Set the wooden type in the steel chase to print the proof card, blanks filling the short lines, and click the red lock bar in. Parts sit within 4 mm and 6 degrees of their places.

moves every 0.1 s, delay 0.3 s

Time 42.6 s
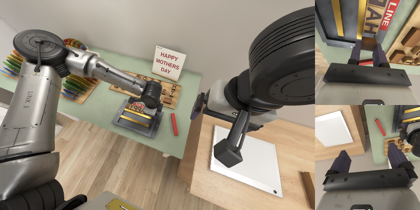C562 R535567274500600500407500536094e608530240 L493632308500600500535500594031e419552319

L499512500
L497508501
L496504502501500500510
L497502501501500500505
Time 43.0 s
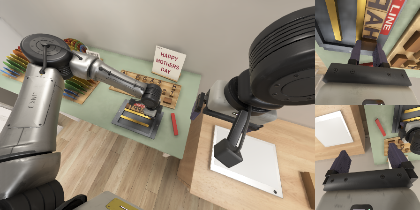C562 R535567274500600500407500536094e608530240 L492637309500600500535500594031e419556320

L499501501500500500500
hold
hold
hold
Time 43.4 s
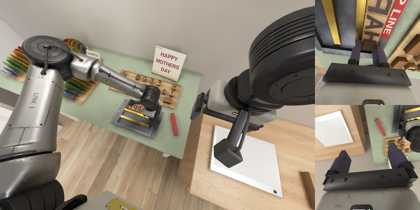C562 R535567274500600500407500536094e608530240 L491638309500600501535500594040e418557320

hold
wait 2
L500490500
L501481502
L505475511
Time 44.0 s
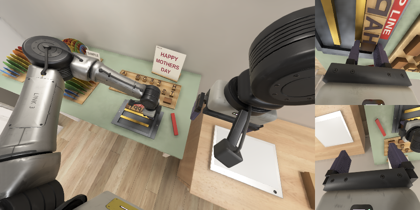C562 R535567274500600500407500536094e608530240 L491638309500600500535500594036e418557320

L511476522500500500509e505486498
L519484534e513491500
L524492543
L525498547
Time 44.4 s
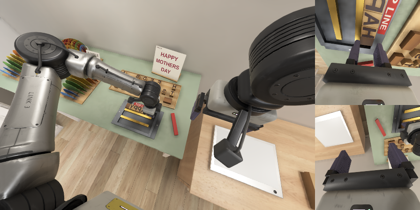C562 R535567274500600500407500536094e608530240 L492631312500600500535500594036e418552319

L525499548
L524501546500499500500e528508503
L522500542
L517500533
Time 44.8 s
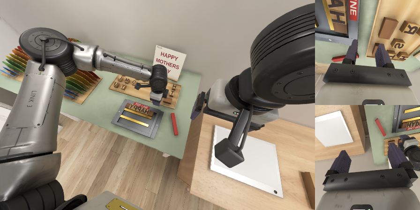C562 R535566274500600500407500536094e608530239 L503627332500600500534500594045e427553320

L512501523
L506501512
hold
hold
